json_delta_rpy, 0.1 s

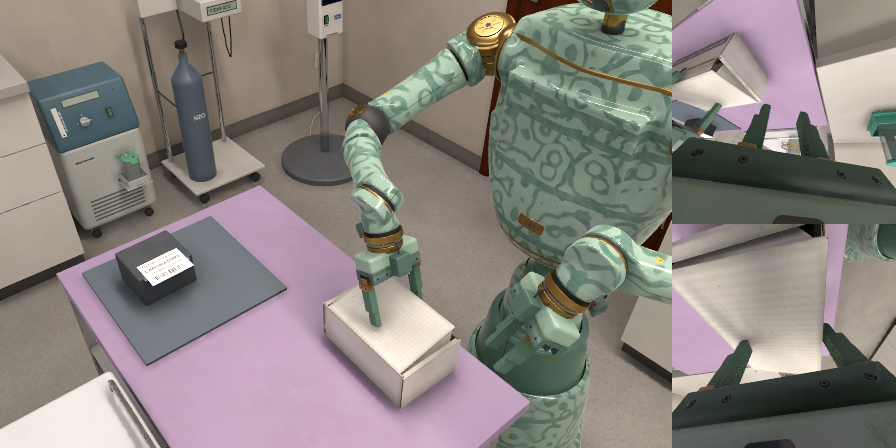R 495 -19 106, 5 37 -93, -100 0 -6, 92. L 497 203 191, 44 -29 -85, 56 83 1, 36. Base. Camera 1050 523 911, -48 -62 -62, -79 62 -1

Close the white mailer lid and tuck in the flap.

{"right": {"position": {"x": -0.8, "y": 0.8, "z": -4.0}}, "left": {"position": {"x": -0.2, "y": -0.1, "z": -0.7}, "rotation": {"roll": 0.0, "pitch": 0.4, "yaw": -0.1}}}
